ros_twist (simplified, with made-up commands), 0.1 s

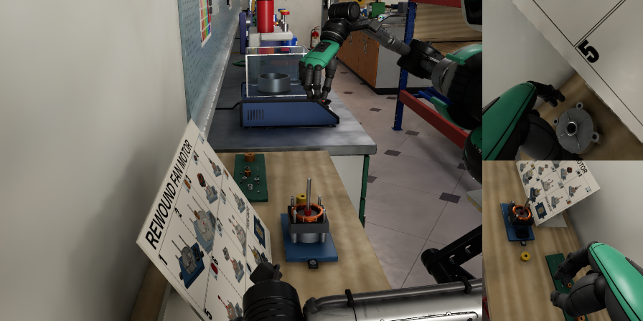R 402 -285 1094, 0 0 -100, 71 70 1, 15, tips 15 32 125, 23 62 125, 7 62 125, -10 40 66, -22 39 59. L 662 471 910, 1 -1 -100, -99 15 -1, 89, tips 15 5 124, 24 -98 126, 6 -99 125, -10 -40 66, -21 -39 59. Base. Camera 573 762 1363, 3 -92 -39, -100 -2 -3

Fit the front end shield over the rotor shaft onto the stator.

right_twist: {linear: {x: 0.000, y: 0.000, z: 0.000}, angular: {x: 0.00, y: 0.00, z: 0.00}}
right_gripper: {position: 0.015}
right_thumb: {thumb_x: 0.000, thumb_y: 0.000, thumb_z: 0.000}
right_index: {index_x: 0.000, index_y: 0.000, index_z: 0.000}
right_middle: {middle_x: 0.000, middle_y: 0.000, middle_z: 0.000}
right_ring: {ring_x: 0.000, ring_y: 0.000, ring_z: 0.000}
right_little: {little_x: 0.000, little_y: 0.000, little_z: 0.000}
left_twist: {linear: {x: 0.001, y: 0.001, z: -0.014}, angular: {x: 0.00, y: 0.00, z: 0.00}}
left_gripper: {position: 0.089}
left_thumb: {thumb_x: 0.000, thumb_y: 0.000, thumb_z: 0.000}
left_index: {index_x: 0.000, index_y: 0.000, index_z: 0.000}
left_middle: {middle_x: 0.000, middle_y: 0.000, middle_z: 0.000}
left_ring: {ring_x: 0.000, ring_y: 0.000, ring_z: 0.000}
left_little: {little_x: 0.000, little_y: 0.000, little_z: 0.000}
cmd_vel: {linear: {x: 0.000, y: 0.000}, angular: {z: 0.00}}
